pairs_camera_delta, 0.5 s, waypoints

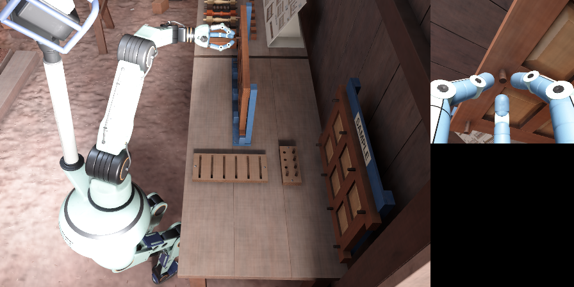R 64 -435 1542, 99 3 10, -10 58 81, 23, tips 0 -19 146, 17 10 147, -17 9 146. Base. Camera 1289, 0 -59 -81

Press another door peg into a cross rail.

position x=+2 y=-1 z=-35 rotation rx=+2.2 ry=-3.2 rz=+5.3 grip=+1 thumb thumb_x=+0 thumb_y=-1 thumb_z=+0 index index_x=+0 index_y=+0 index_z=-1 middle middle_x=+0 middle_y=+0 middle_z=+0
